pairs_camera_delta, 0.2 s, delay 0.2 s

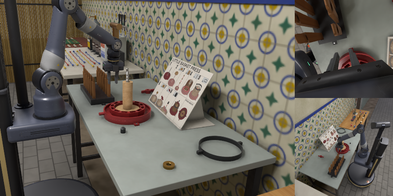R -200 -95 1593, -8 90 43, 90 -12 42, 32. Base. Camera 587, 3 -94 -33

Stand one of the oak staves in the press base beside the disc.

position x=-29 y=+4 z=+61 rotation rx=-6.3 ry=+3.7 rz=-1.8 | base forward=+0 left=+0 turn_left=+0.0
